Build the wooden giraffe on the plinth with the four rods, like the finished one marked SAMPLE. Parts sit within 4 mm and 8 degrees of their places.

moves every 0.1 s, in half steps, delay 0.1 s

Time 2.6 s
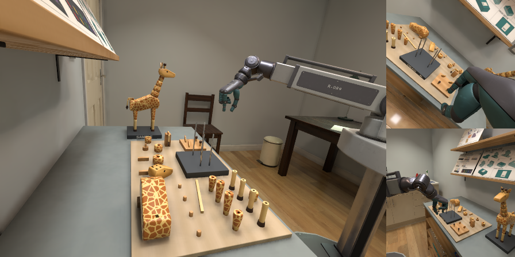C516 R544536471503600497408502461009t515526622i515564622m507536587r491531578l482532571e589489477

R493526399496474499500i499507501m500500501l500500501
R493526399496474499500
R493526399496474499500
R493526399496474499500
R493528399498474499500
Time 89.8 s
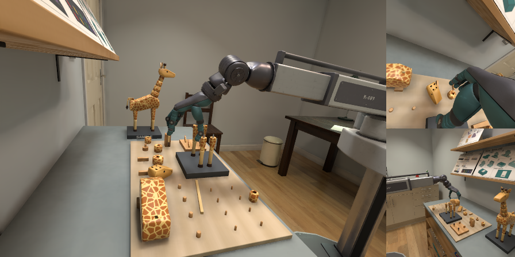C516 R497544390497600497403498524072t515504622i521590623m504592622r488592619l472593603e551497394

R469530411502462500500
R467534409502462500500
R468534405501462498500
R469534411501466498500
R473532418500472500500
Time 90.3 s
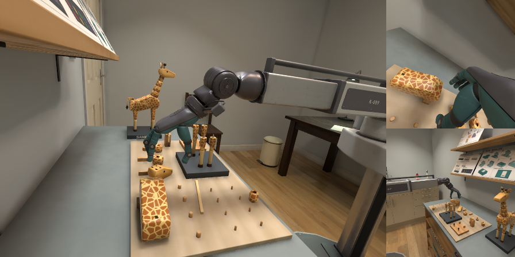C516 R489552368499600499400499492073t515503622i521592622m504592623r488592619l472593603e540503380

R480528439500480500500
R490522459500488500500
R496514483
R499504496
hold
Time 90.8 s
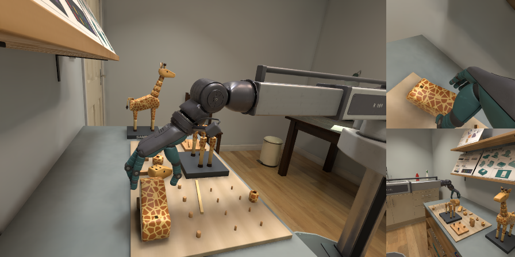C516 R484560350500600501404501473073t515503622i521592622m504592623r488592619l472593603e533509370

hold
R498518500498498500500
R498536500
R498538500
R500534502
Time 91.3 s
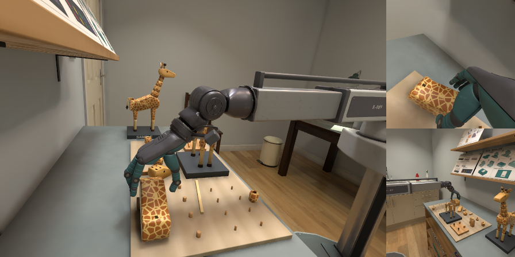C516 R484565350500600500404500472073t515503622i521592622m504592623r488592619l472593603e533512370

R500530502
R499524502
R499514502
R500506502
hold
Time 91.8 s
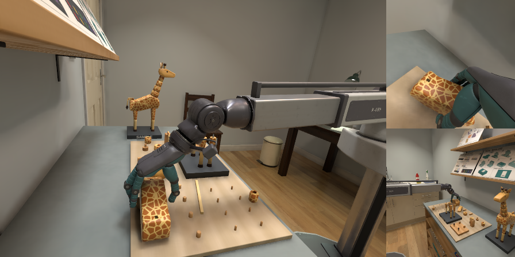C516 R484571350500600500404500472073t515503622i521592622m504592623r488592619l472593603e533519370

R500500502500498500500t500503500i500490501m500497500r500496500l500497501
R499498502t500505500i500489501m500495500r500494500l500496502
Ri500491501m500495500
Rt500503500i500494500m500495500r500495500
Rt500502500i500501500m500495500r500495500l501496501
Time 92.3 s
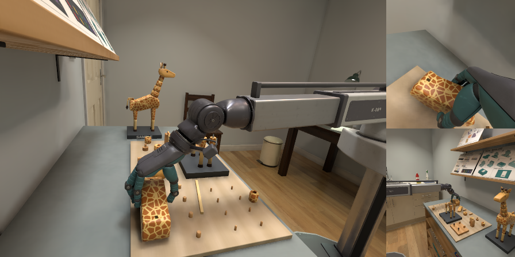C516 R484571350500600500404500471062t515508622i521582623m504587623r488587619l472589604e533519370

Rt500502500m500495500r500495500
Rt500503500m500495500r500495500l500497501
Rt500504500m500495500r500495500
Rt500504500m500495500r500495500
Rt500501500m500499500r499500500l500496501
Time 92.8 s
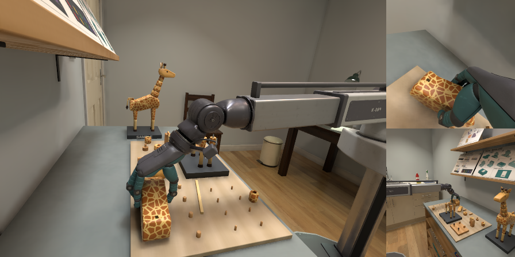C516 R484571350500600500404500471055t515511622i521583623m504580623r488580619l472585606e533519370

Rt500510499i500495500m500498499r500499500l500493502
Rt501520497i499490500m500496499r500498500
Rt501526494i499488499m500493498r500497500l501500500
Rr500497500l501499500
Rt500526494i500488499m501491499r500497500
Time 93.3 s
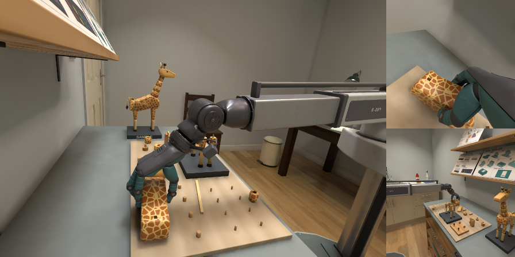C516 R484571350500600500404500471051t516513622i521580623m504579623r487579619l472581607e533519370

Rl501499500
Rt499524494i500487499r500496499l501502500
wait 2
R501482504
R504464509m500491498r501497500l500498500
R510446524
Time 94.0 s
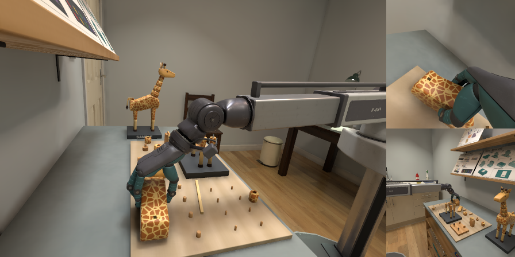C516 R484570350500600500404500471051t516514622i521580623m504579623r487579619l473584606e533518370

R516436539l500501500
R522432556l500504499
R529432567500498500500l500501500
R534436576
R534440578500498498500
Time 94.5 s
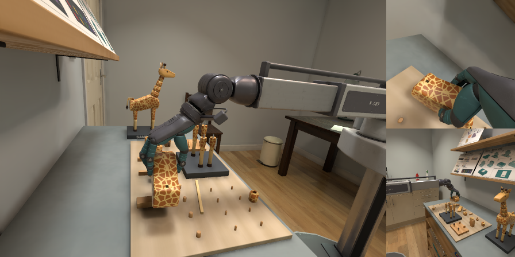C516 R489554362500600500404500471051t515514622i521580623m504579623r488579619l473585606e539504381

R533446582
R534450584500498500500
R536456586
R537460588502498500500
R536464592501498498500
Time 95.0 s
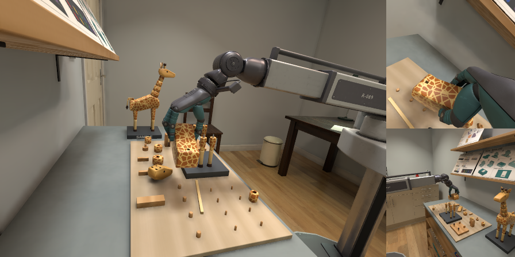C516 R499540383500600499405500469051t515514622i521580623m504579623r488579619l473584606e549493400

R536470592
R538476594500498500500
R538482592
R534490586
R529494575501498498500
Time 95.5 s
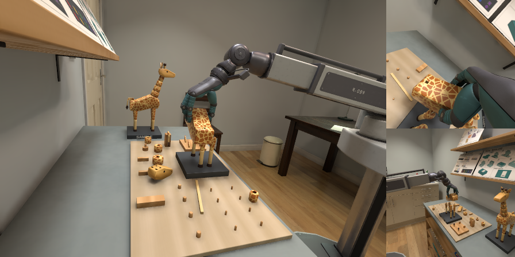C516 R509533408500600499405500467051t515514622i521580623m504579623r488579619l473584606e559487421

R522500556
R516506537
R509506520
Rt495522495i501484499m501490498r499497500l500499500
hold
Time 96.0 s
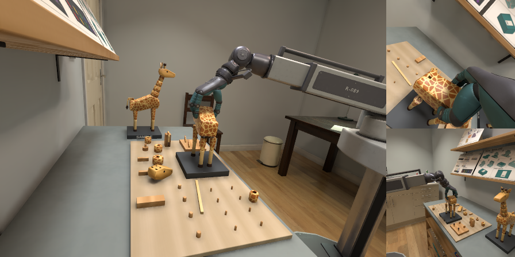C516 R515533420500600499406500467050t520516622i520583623m503580623r488578619l473584606e564487432

Rt492522495i501483499m501489498l500501500
Rr500496500l500503499
R501500504501494498500
R501498506503488495500t491522494l500499500
R501496506502484493500
R499494502502484493500t497524494i500487499m501490498l499500500
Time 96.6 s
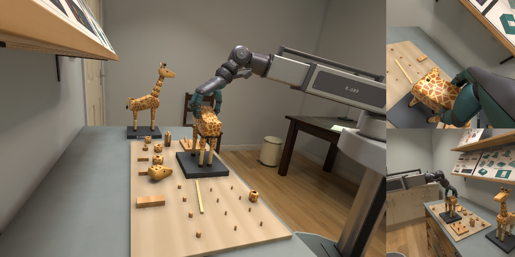C516 R515533421502600500407502462051t513514622i521580623m504579623r487578620l472584606e564487433

R499500502502488493500t500525494i500488499l500503499
R499506502501492496500
R500508500t502525494r501495499l500503499
R500508500t503525494i500489499m500491498l500504499
hold
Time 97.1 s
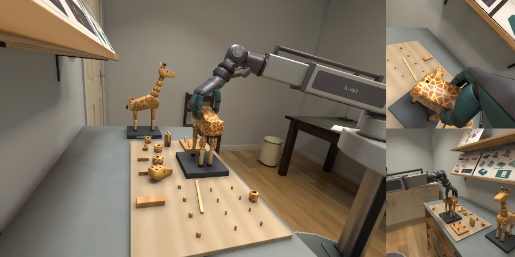C516 R515533421506600501411506455051t511514622i522580623m505579623r488579620l472588604e560486434

R498508500
Rt504525494r500496499
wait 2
R500502498t505525495l500499500
R500496498
R498496499
R498496500t505525494m499490498r500497500l500504499
hold
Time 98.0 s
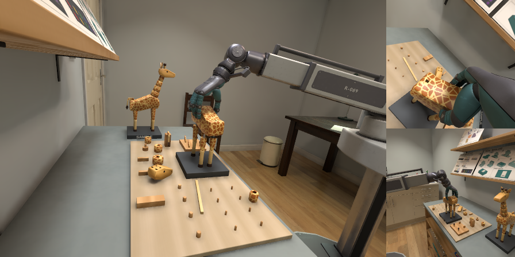C516 R515533421506600502411506455051t513514622i522580623m505579623r488579619l472589604e560486434

hold
R498496499498510500500
R498494499498518500500
R498496499498518500500
R498502499498514500500t500525494i499487499r500497500l500499500
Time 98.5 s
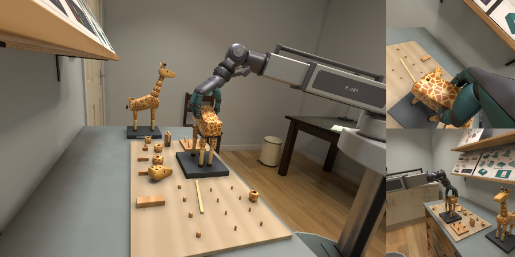C516 R515533421506600500408505461051t517514622i522580623m504579623r488578619l472593603e561485433

R500508500
R500510500
Rm501491498l500504499
hold
hold
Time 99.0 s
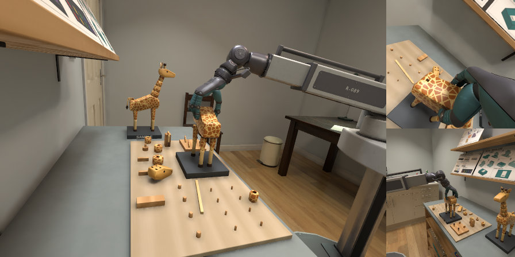C516 R515534420505600499406505467051t516514622i521580623m503579623r487578619l472592603e562487432

R497502503
hold
R499496502
R499490502
R499490502
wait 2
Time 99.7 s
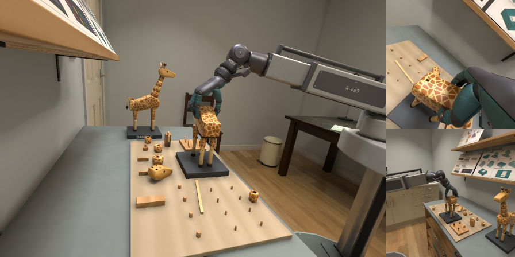C516 R515533420506600499406505467051t516514622i521580623m504579623r488578619l472596601e562486432

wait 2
R497498503498498499500
R497498505494496500500
R497502505494496500500
R499504504496496499500t499525494l500499500
R499504502
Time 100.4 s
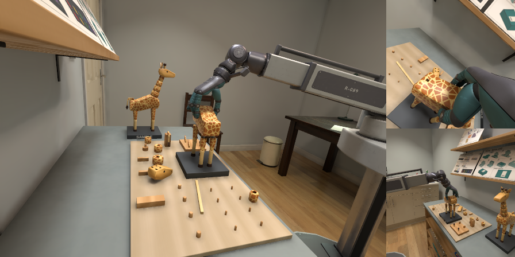C516 R515533421506600497406504465051t516514622i521580623m504579623r488578619l472596601e561486434

R498506500498498499500
Rl500504498
R499500502500500500500
Rl500505498
hold
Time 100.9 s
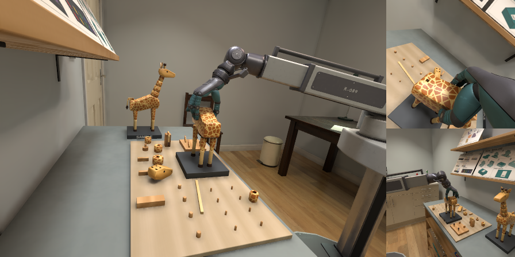C516 R514534421507600495407504463051t515514622i521580623m504579623r487578619l472597601e560487435

R500500502
R500506502
R498512500t500519497i500490500m500493499r500498500
R498510500t500506499i500497500m500498499r500499500
Rt501500500i500501500m500501500r500501500
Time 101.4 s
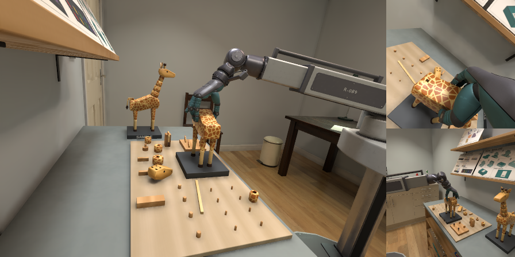C516 R514536421507600495407504463051t515513622i521580623m504579623r487578619l472601599e561489435

Rt501500500
Rt500499500i500501500m500501500r500501500l500501500
Ri500501500m500501500r500502500
Rt500498500i500503500m500503500r500504500
Rt500495500i500506500m500507500r500508500
Rr500507500
Rt500498500
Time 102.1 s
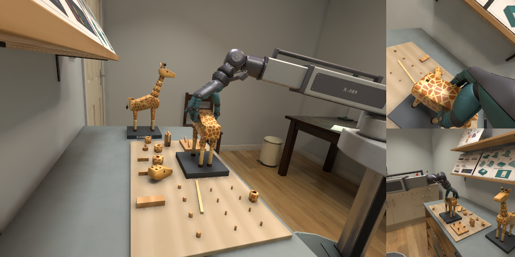C516 R514536421507600495407504463063t515508622i521586623m504585623r487585620l472601599e561489435

hold
hold
R504486491
R507472478
R510468465500502500500
R508472459500504500500
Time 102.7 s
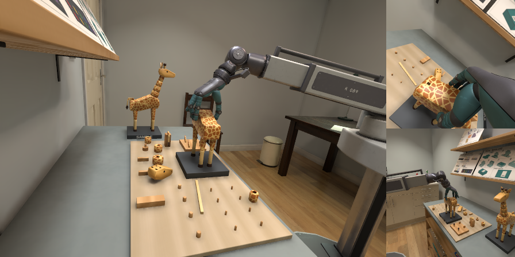C516 R515534419506600495407504463066t515507622i521588623m504588623r487588619l472601599e561487432

R506482457500506500500
R504490460500506500500l500499501
R502496475
Rl500498501
Rl500498501
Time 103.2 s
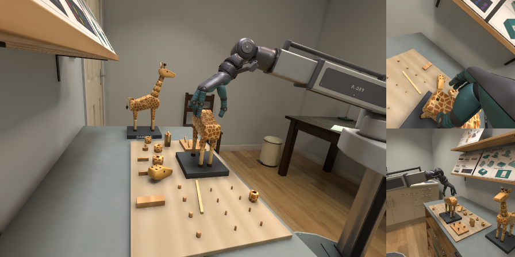C516 R517529408506600496406504467066t515507622i521588623m504588623r487588619l472601599e564483423

Rl500498501
hold
Rt499499500i499502500m500496499r500499500
Rt499493501i497507499m500481496r500489499l501493503
Rt500487500i496512497m501464483r501463487l503470505
Rt500485499i496512496m502458471r503452472l507448492
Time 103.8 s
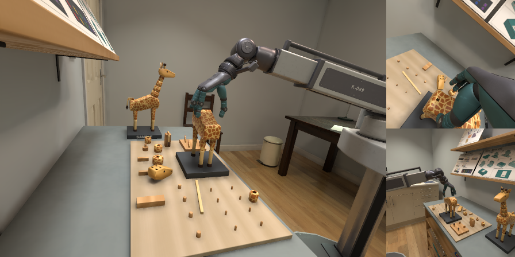C516 R517529408506600495406504467066t515503623i519593622m504575621r487580619l472593602e564483423

Rm502470471r504460463l508448475
Rr503479471l506467471
Rt500498500i499502499m501495491r501493485l503487480
Rm500498496r500499495l503495489
R498496500t500504500i499498500r500500498l502498493
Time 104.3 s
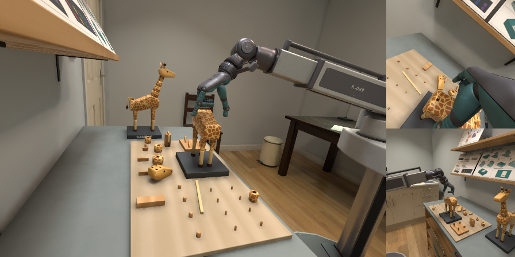C516 R517529408506600495406504467065t515490622i516603619m506537588r491531579l480534577e564483423

R500482500t500507500i500495501
R501466496t500510500i500492502
R506446490t500510500i500491503
R506432484500502500500t500510496i500491500
R508426475500504502500t500511489i500490493
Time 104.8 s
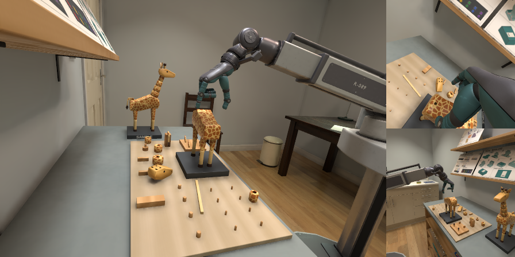C516 R518520406506600496406504467048t515502622i515594621m506537587r491532578l481533571e564477422

R509428469500504502500t500510487i500489487
R507442463500504500500t501509489i501490485
R505462464500504500500t501509493i501490491
R503486464500504500500t501509495i501490496
R502506467t501510497i501490499
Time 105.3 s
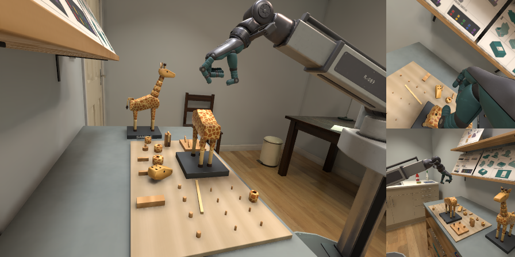C516 R520505397505600496404503471024t516518606i516577606m506537587r491532578l481533571e566464414

R501526465500504500500t501511498i501490499
R499544465500506502500t501509499i501494499
R497564464502506501500t501501500i501495499
R494578467502506501500
R493584471500508502500t500499500
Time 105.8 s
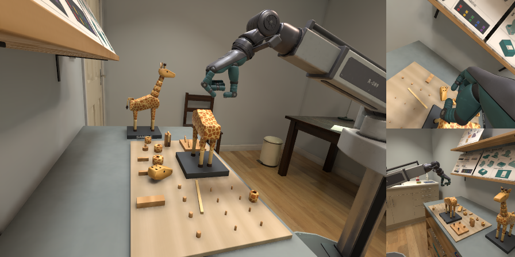C516 R520516387504600497403503476007t518529604i518566605m506536587r491532578l481533571e568471404

R494586475500508502500t500502500
R494588477500508502500
R493588479500508502500t500502499i500496499m500499499r500499499l501500499
R491588480500508502500t500501500i500499500m501500500r500499500l501500500
R489588482502510501500t500502499i500498499m500500499l501500500
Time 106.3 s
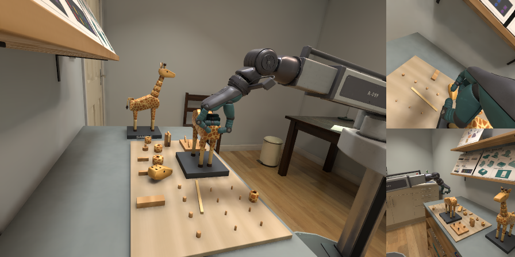C516 R518538380502600498402502482005t518530604i518564605m506536587r491532578l481533571e568491396

R490588484502508501500t500501500i500502500m500500501
R490588486500508502500
R489588488500508502500i500501501
R487584489500506502500
R487576489500504500500
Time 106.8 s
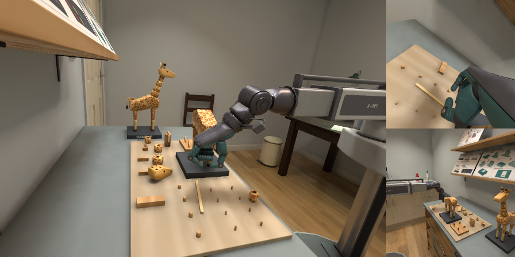C516 R515562376501600500400501490003t518532604i518564604m506536587r491531578l481532571e567511390

R490564492500504500500
R491546496
R491530498500502502500
R494514500
hold
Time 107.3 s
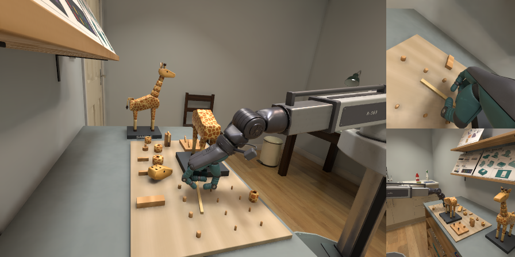C516 R513578373500600500400500493003t518532604i518564605m506536587r491531578l481532571e564524386

hold
hold
R499514502
R499526504
R499526504
R500520502
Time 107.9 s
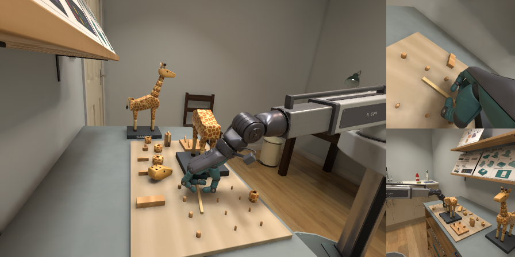C516 R512581373500600500400500493003t518532604i518564605m506536587r491531578l481532571e564527386

R500512502
hold
hold
Rt500503500i500497499
Rt500505500i500496499
hold
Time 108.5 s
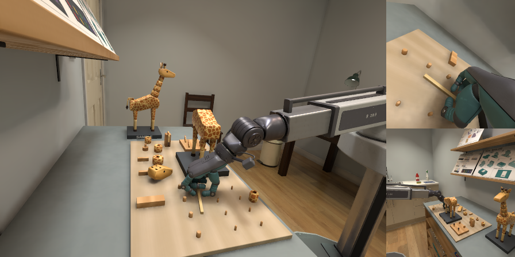C516 R512584373500600500400500493001t518533604i518563604m506536587r491531578l481532571e564529386

Ri501496500
Rt500502500i501496500
Ri501496499
Rt500502500i500496499
Rt500500499i500499499m500500499r500500499
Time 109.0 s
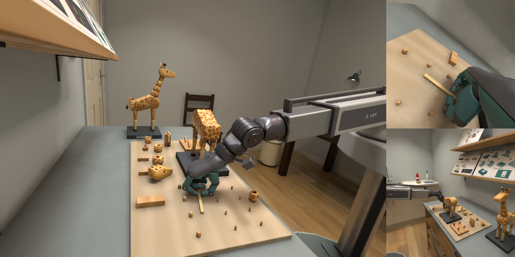C516 R513584373500600500400500493000t518537604i519558604m506536587r491531578l481532571e564529386

Rt500502498i500497498m500499496r500499496l501499497
Rm500498496l502499496
Rt501504498i501496498m500498496r500499496
Rm500498496r500499496l502500496
Rt500503499m500498496r500499496l501499496
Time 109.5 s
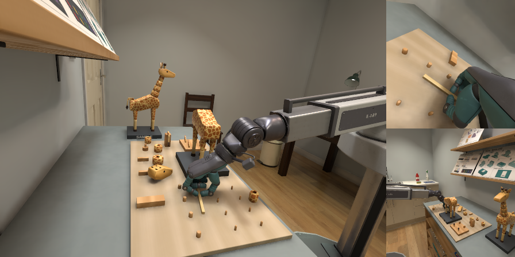C516 R513584373500600500400500493000t518538603i519557603m506534583r492530575l483531567e564529386

Rm500499496r500499496l501499496
Rm500499496r500499496l501500496
R496492501m500499496r500499496l501500497
R494480500
R484468496m500500497r500500497l500500499
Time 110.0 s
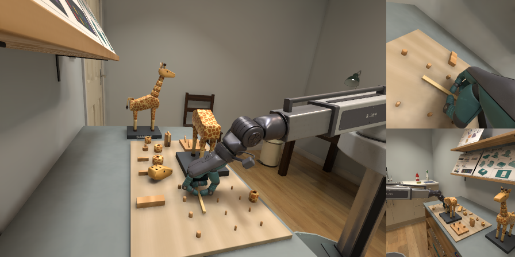C516 R512583373500600500400500493000t517538604i520557603m507532576r492528569l483531560e564529386

R466462488500498498500
R443462479500494498500
R421468473500488498500i500497499m500501498r500501498
R409478465500486498500
R404490462500484498500
